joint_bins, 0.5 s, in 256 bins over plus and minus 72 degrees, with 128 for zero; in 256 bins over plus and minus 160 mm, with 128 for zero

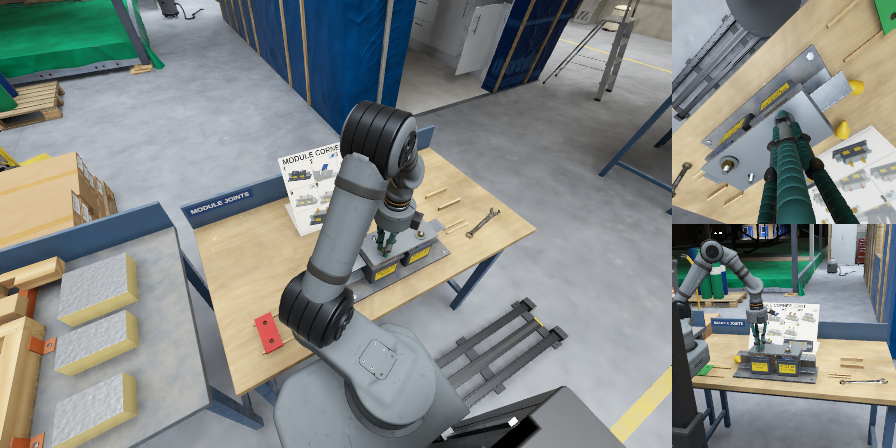R joints -24 85 29 114 -10 42 104, 370 -232 957, 1 0 -100, -5 100 0, 18. Torso joints 806. Base. Camera 9 132 1637, 58 -31 -76, -47 -88 0

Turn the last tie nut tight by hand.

124 132 129 125 127 129 221 20 128 128 128 128
